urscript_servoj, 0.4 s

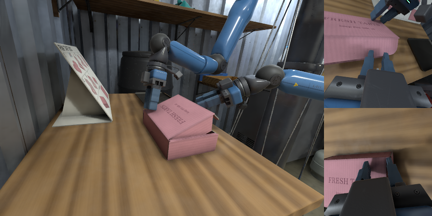R joints -1 18 89 12 -92 10, 595 -160 897, 25 22 -94, -10 -96 -25, 40. L joints -36 -14 112 8 -38 8, 441 -67 921, 66 -58 -49, -52 -81 26, 22. Torso joints 719. Base. Camera 834 295 1068, -51 -80 -32, -85 52 7
servoj([-0.0144, 0.3140, 1.5535, 0.2181, -1.6076, 0.1812]) # right
rq_move(147) # right
servoj([-0.6203, -0.2511, 1.9624, 0.1423, -0.6579, 0.1394]) # left
rq_move(196) # left
set_torso([0.719])
set_base([0.000, 0.000, 0.0000])

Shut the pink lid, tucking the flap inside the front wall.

servoj([-0.0238, 0.3072, 1.5350, 0.2063, -1.5889, 0.1836]) # right
servoj([-0.5721, -0.1784, 1.8761, 0.2259, -0.6974, 0.0716]) # left
set_base([0.000, 0.000, -0.0004])
